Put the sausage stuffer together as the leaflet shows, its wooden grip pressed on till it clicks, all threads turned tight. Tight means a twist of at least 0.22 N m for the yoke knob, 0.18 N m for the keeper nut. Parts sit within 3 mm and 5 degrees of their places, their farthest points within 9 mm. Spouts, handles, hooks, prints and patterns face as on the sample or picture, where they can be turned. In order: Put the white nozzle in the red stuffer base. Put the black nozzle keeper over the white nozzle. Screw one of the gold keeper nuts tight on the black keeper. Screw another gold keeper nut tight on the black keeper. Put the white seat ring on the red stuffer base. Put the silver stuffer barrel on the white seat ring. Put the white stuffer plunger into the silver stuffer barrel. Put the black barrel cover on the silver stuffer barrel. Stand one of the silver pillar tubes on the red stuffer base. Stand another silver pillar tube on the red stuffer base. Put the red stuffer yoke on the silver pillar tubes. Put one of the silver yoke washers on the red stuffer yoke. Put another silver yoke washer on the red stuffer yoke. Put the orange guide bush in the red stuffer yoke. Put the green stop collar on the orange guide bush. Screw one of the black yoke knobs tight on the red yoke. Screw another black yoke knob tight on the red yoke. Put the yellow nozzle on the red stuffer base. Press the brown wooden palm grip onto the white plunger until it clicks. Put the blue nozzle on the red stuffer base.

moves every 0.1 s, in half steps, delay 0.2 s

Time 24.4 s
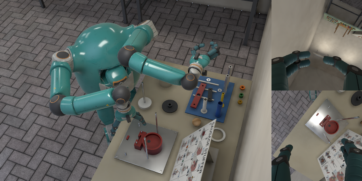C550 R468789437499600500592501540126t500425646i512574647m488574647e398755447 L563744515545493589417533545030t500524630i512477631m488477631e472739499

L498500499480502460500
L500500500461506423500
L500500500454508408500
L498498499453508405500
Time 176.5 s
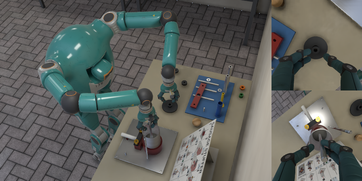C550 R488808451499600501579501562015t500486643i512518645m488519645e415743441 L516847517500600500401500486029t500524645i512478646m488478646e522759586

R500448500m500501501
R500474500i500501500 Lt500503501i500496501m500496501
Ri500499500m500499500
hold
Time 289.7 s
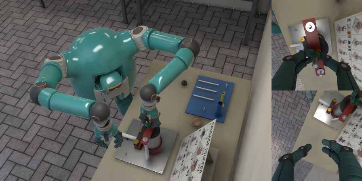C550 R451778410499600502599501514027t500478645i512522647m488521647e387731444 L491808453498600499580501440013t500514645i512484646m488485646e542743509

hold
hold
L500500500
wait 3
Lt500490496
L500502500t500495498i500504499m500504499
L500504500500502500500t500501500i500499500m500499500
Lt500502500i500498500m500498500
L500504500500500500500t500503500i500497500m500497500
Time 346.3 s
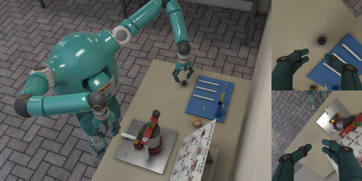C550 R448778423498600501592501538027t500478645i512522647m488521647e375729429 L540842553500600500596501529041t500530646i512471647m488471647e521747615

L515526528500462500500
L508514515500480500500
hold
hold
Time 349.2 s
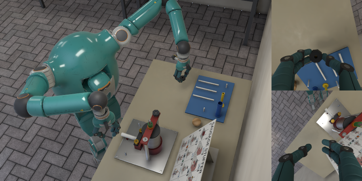C550 R448778423498600501592501538027t500478645i512522647m488521647e375729429 L538836550500600500578500562025t500521645i512479646m488477647e520746615

L472408445500496500500
L473408443500496500500
L475408444499496502500
L475410444499496502500
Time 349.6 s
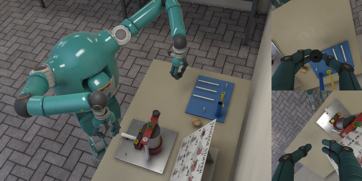C550 R448778423498600501592501538027t500478645i512522647m488521647e375729429 L532816538501600500576500565025t500521645i512479646m488477647e522746612

L471418435500496500500e536510431
L467428426502494501500
L461444416
L456462407500496500500
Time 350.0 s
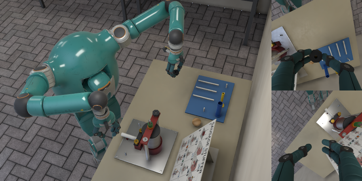C550 R448777423498600501592501538027t500478645i512522647m488521647e375729429 L526797525500600499574500568025t500521645i512479646m488477647e529748602

L455480402500494500500
L454494399e509496387
L454500399500496500500e497480394
L454500399498496499500e487472400
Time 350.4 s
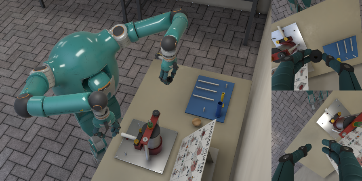C550 R448778423498600501592501538027t500478645i512522647m488521647e375729429 L516789504500600500571500570025t500521645i512479646m488477647e535751577

L455500402498496499500e480478401
L453500401498496499500e472480402
L454500399498496499500e464478404
L454502399498496499500e458486403
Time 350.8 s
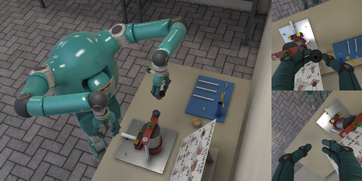C550 R448777423498600501592501538027t500478645i512522647m488521647e375729429 L505789482500600500569500573025t500521645i512479646m488477647e533746554

L455498402497496501500
L455498402497496501500
L455500402498496499500
L455506402498496499500
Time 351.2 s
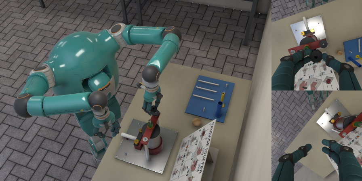C550 R448777423498600501592501538027t500478645i512522647m488521647e375729429 L495789460500600500566500575025t500521645i512479646m488477647e523743532

L459528411498494499500
L467552426498494499500
L483562459
L496556486498498499500
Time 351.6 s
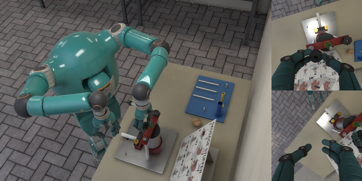C550 R448778423498600501592501538027t500478645i512522647m488521647e375729429 L485794440500600500563500577025t500521645i512479646m488477647e508745513

L501534498
hold
hold
hold
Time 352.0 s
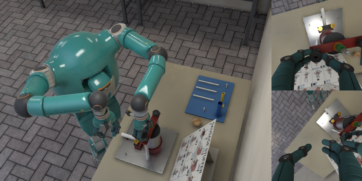C550 R448778423498600501592501538027t500478645i512522647m488521647e375729429 L483803437500600500562500578025t500521645i512479646m488477647e505750508

hold
L502504501499500502500
L503506499
L504508497499500502500
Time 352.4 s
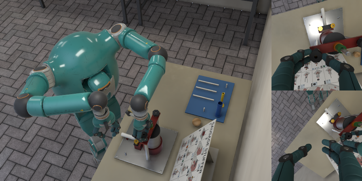C550 R448778423498600501592501538027t500478645i512522647m488521647e375729429 L483803437500600499562500578025t500521645i512479646m488477647e505751508

L504508497
L503508499
L502508501
L499510502
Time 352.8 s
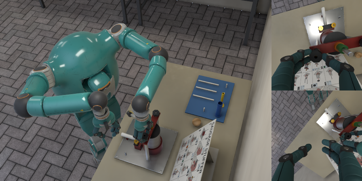C550 R448778423498600501592501538027t500478645i512522647m488521647e375729429 L484805436499600499562502578025t500521645i512479646m488477647e506752508

L500510500
L500510500
L500508500
L500508500
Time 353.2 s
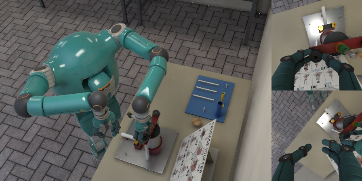C550 R448778423498600501592501538027t500478645i512522647m488521647e375729429 L484807436499600499562502578025t500521645i512479646m488477647e506753509

L500508500
L500500500
hold
hold
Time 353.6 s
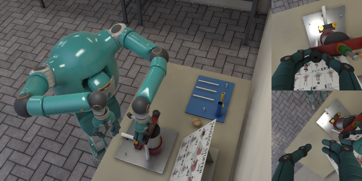C550 R448777423498600501592501538027t500478645i512522647m488521647e375729429 L484808436499600498562502578025t500521645i512479646m488478646e507753509

hold
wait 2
L503500499501548498500
L503500499502598496500t500485495i500512496
L504500497503616499500t500486495m500514495
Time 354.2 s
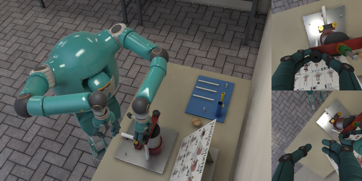C550 R448778423498600501592501538027t500478645i512522647m488521647e375729429 L484808436499600499566501575025t500521645i512479646m488478647e506753509

L502500496503616499500t500487496i500511497m500513496
L502500496501618498500i500510497
L502500496501618498500t500487496m500512496
L502502496500616500500t500488496
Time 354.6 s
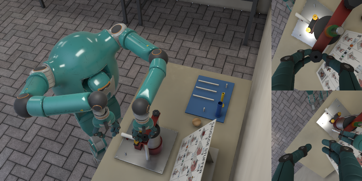C550 R448778423498600501592501538027t500478645i512522647m488521647e375729429 L484808436500600500600500499026t500521646i512479646m488478646e506755508

L501502498500618500500
L499500497501618498500
L499500497501616498500
L499502497500618500500i500509497
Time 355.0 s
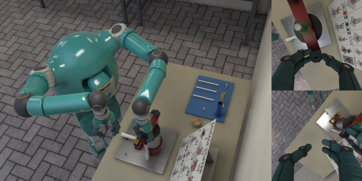C550 R448777423498600501592501538027t500478645i512522647m488521647e375729429 L484808436499600500562500421026t500521646i512479646m488478646e506756507

L499502497500618500500
L498500499500618500500
L496502498500618500500
L498502499501618498500
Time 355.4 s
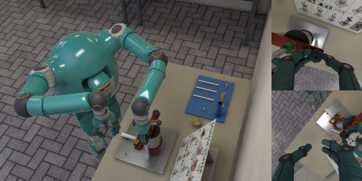C550 R448777423498600501592501538027t500478645i512522647m488521647e375729429 L484808435500600500479500402026t500521646i512479646m488478646e505757507

L497500501501618498500
L497502501500618500500
L497502501500618500500
L497500501500618500500
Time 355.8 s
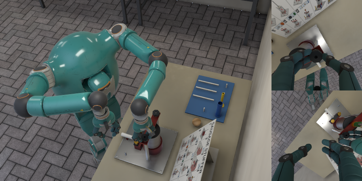C550 R448778423498600501592501538027t500478645i512522647m488521647e375729429 L483808435500600500411500455026t500521646i512479646m488478646e505758507

L499502502503618499500
L499502502503618499500
L499502502500618500500
L501502503500616500500
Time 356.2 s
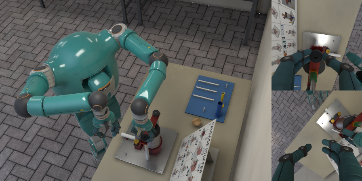C550 R448778423498600501592501538027t500478645i512522647m488521647e375729429 L483808436500600500409500541026t500521646i512479646m488478646e506758507

L501502503500616500500t500491497i500507498m500509498
L502502501503618499500t500497499i500502499m500503499
L502502501503610499500t500501500i500499500m500499500
L502502501500568500500t500502500i500498500m500498500
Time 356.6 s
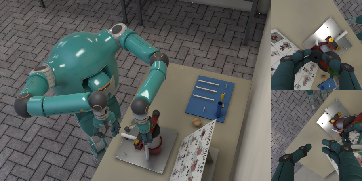C550 R448778423498600501592501538027t500478645i512522647m488521647e375729429 L483808436500600499474501596026t500521646i512479646m488477646e506759507

L500502500500524500500t500503500i500497500m500497500
L500500500500504500500
hold
L500498500500492500500t500502500m500501500
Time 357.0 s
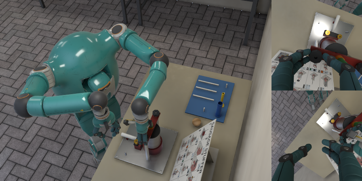C550 R448778423498600501592501538027t500478645i512522647m488521647e375729429 L484809436500600500515500599032t500525646i512476646m488475647e506760507

L500500500500450500500m500501500
L498500499500406500500
L498500499500386500500
L498498499497384501500
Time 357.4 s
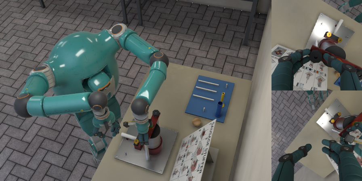C550 R448777423498600501592501538027t500478645i512522647m488521647e375729429 L483809436500600500489500599035t500527646i512475646m488474647e506759507

L499500497497382501500
L499500497500382500500
L499500497500382500500
L499500497500382500500
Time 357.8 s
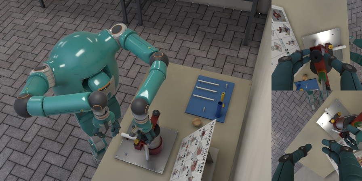C550 R448777423498600501592501538027t500478645i512522647m488521647e375729429 L483808436500600500416500555035t500527646i512475646m488475647e506759507

L501500498497382501500
L501500498497382501500
L502500496500382500500
L502500496500382500500
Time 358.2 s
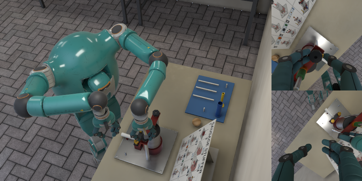C550 R448778423498600501592501538027t500478645i512522647m488521647e375729429 L483808435500600499405500470035t500527646i512475646m488475647e505758507

L501500498500382500500
L502500501499382502500
L502500501497382501500
L504500502498384499500
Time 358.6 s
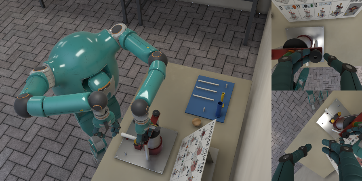C550 R448778423498600501592501538027t500478645i512522647m488521647e375729429 L484808435500600500464500407035t500527646i512475646m488474647e505757506

L504500502500382500500
L503500499499382502500
L502500501499382502500
L501500503500382500500
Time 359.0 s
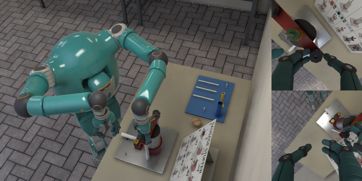C550 R448778423498600501592501538027t500478645i512522647m488521647e375729429 L484808435500600500549500413035t500527646i512475646m488475647e505756507

L501500503500382500500
L501500503499384502500
L501500503499382502500
L499500502500382500500t500495500i500504500m500504500
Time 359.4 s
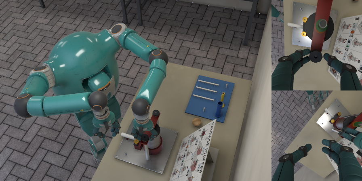C550 R448778423498600501592501538027t500478645i512522647m488521647e375729429 L484808436500600500599500483035t500527646i512475646m488475647e506755507

L497500501500382500500t500494500i500500501m500501500
L497500501500390500500t500494500i500499500m500499500
L499500502500432500500t500498499i500501499m500502499
L499500502500476500500t500495498i500506499m500507499
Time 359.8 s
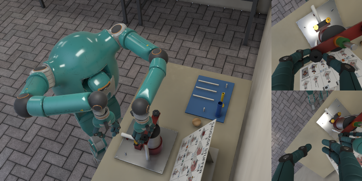C550 R448778423498600501592501538027t500478645i512522647m488521647e375729429 L484808436500600500575500566030t500523646i512476647m488476647e506754508

Lt500490496i500510498m500510498
Lt500489496i500510498m500510498
L500498500500508500500t500488496
L502498501500550500500
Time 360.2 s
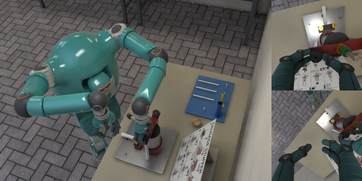C550 R448778423498600501592501538027t500478645i512522647m488521647e375729429 L484809436500600500561500580027t500521645i512477646m488477646e506753508

L503500499500594500500
L501500498500614500500t500491497i500508498m500508498
L501500498501618498500t500493498i500507498m500507498
L501500498501618498500
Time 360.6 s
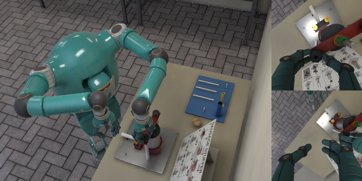C550 R448778423498600501592501538027t500478645i512522647m488521647e375729429 L484809436500600500590501543026t500521645i512477647m488477647e506754508

L501500498501618498500
L501500498501618498500
L501500498501618498500
L499500497502618501500
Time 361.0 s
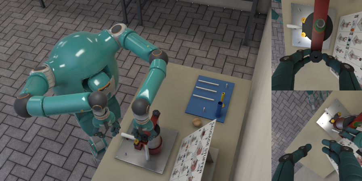C550 R448778423498600501592501538027t500478645i512522647m488521647e375729429 L484809436500600499590500457027t500521645i512477647m488477647e506756507

L499500497502618501500
L499500497500618500500
L499500497499618497500t500492497
L498500499501618498500t500491497i500508498m500508498
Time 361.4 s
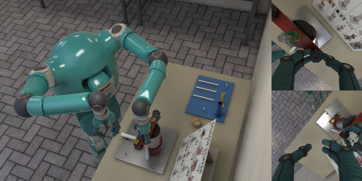C550 R448778423498600501592501538027t500478645i512522647m488521647e375729429 L484809435499600500524500403027t500521645i512477647m488477647e505757507

L498500499500618500500t500489496i500509497m500509497
L498500499500618500500m500510497
L498500499500618500500t500490497m500509498
L497500501500618500500t500489496m500510497
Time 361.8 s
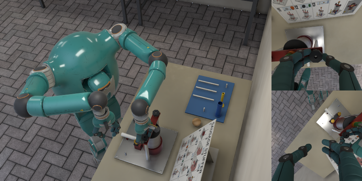C550 R448778423498600501592501538027t500478645i512522647m488521647e375729429 L483809435500600500439500420026t500521645i512478646m488477646e505758507

L497500501500618500500
L499500502501620498500t500491497i500508498m500508498
L499500502501618498500t500492498i500507498m500507498
L499500502500618500500t500493498i500506498
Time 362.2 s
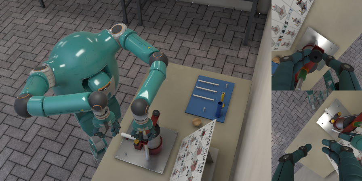C550 R448778423498600501592501538027t500478645i512522647m488521647e375729429 L483809436500600500400500497026t500521645i512478646m488478646e506758507

L499500502502618501500
L500500500502618501500
L500500500500618500500t500494498i500505499m500505499
L502500501500618500500t500498500i500502500m500502500
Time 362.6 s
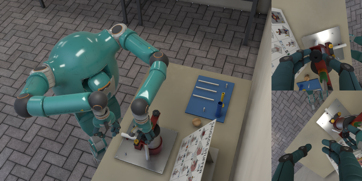C550 R448778423498600501592501538027t500478645i512522647m488521647e375729429 L483809436500600500435500576027t500521645i512477646m488477646e506759507

L502500501501610498500t500501500i500499500m500499500
L500500500501570498500t500502500i500498500m500498500
Lt500503500i500497500m500497500
hold
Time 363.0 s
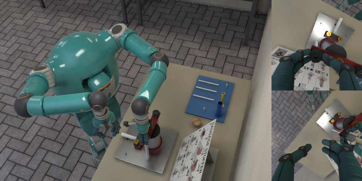C550 R448778423498600501592501538027t500478645i512522647m488521647e375729429 L484809436500600500510500599029t500523646i512476647m488476647e506760507

L500500500500500500500i500499500
Lt500502500m500500499
L500500500500492500500
L500500500500450500500
L500500500499406502500
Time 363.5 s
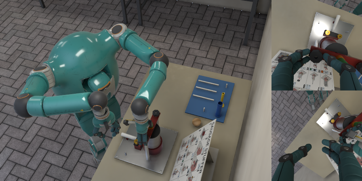C550 R448778423498600501592501538027t500478645i512522647m488521647e375729429 L484809436500600500515500599034t500525646i512474647m488474647e506760507

L498500499499386502500m500500501
L498500499500382500500
L496500498498384499500
L496500498498384499500
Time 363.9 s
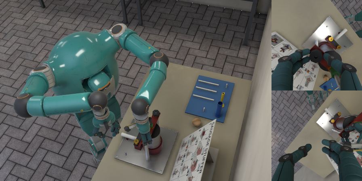C550 R448778423498600501592501538027t500478645i512522647m488521647e375729429 L483809436499600500458500591035t500527646i512474647m488474646e506759507

L499500497499382502500
L502500496499382502500
L502500496500382500500
L501500498500382500500
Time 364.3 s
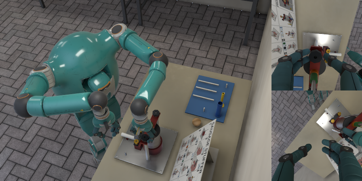C550 R448778423498600501592501538027t500478645i512522647m488521647e375729429 L483809436500600500403500525035t500527646i512474647m488474647e506759507

L501500498498382499500
L503498499498382499500
L503498499499382502500
L503500499499382502500
